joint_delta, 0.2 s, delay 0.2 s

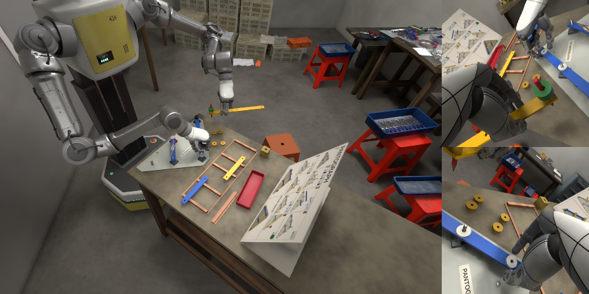R joints 37 26 -56 107 29 -68 27, 583 9 44, 0 0 -100, 71 70 -1, 17, tips 15 27 135, 16 74 136, 7 47 80, -11 44 71. L joints 26 59 -41 126 52 -59 15, 549 224 108, 0 0 -100, -70 71 0, 16, tips 16 -33 134, 25 -65 135, 7 -65 135, -11 -47 61. Torso joints 723. Base. Camera 1032 -496 822, -37 55 -75, 81 58 3

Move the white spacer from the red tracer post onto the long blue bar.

R495519508582499443528499t500499500i499499500m500500500r500500500 L500500500501500500501485t497484495i499508497m499508496r500500500 B500500500
